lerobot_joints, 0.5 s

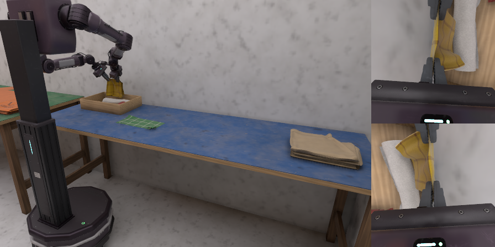R joints 65 14 -92 65 -32 -25 27, 644 46 204, 53 32 -79, 83 1 56, 3. L joints 19 4 0 77 -39 -55 -55, 643 140 205, 53 -30 -79, -83 -1 -56, 2. Torso joints 936. Base. Camera -946 -1266 576, 85 39 -35, 41 -91 0
{"right_j1.pos": 65.5, "right_j2.pos": 13.7, "right_j3.pos": -92.2, "right_j4.pos": 64.7, "right_j5.pos": -31.8, "right_j6.pos": -24.9, "right_j7.pos": 27.4, "right_grip.pos": 3, "left_j1.pos": 18.8, "left_j2.pos": 3.9, "left_j3.pos": -0.4, "left_j4.pos": 76.8, "left_j5.pos": -38.9, "left_j6.pos": -54.6, "left_j7.pos": -54.7, "left_grip.pos": 2, "t1.pos": 935.9, "forward.pos": 0.0, "left.pos": 0.0, "turn_left.pos": 0.0}

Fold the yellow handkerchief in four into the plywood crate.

{"right_j1.pos": 62.9, "right_j2.pos": 9.5, "right_j3.pos": -93.8, "right_j4.pos": 55.5, "right_j5.pos": -27.4, "right_j6.pos": -21.1, "right_j7.pos": 23.7, "right_grip.pos": 4, "left_j1.pos": 20.5, "left_j2.pos": 4.5, "left_j3.pos": -2.6, "left_j4.pos": 69.0, "left_j5.pos": -33.6, "left_j6.pos": -48.8, "left_j7.pos": -59.2, "left_grip.pos": 0, "t1.pos": 936.3, "forward.pos": 0.0, "left.pos": -0.1, "turn_left.pos": 0.0}
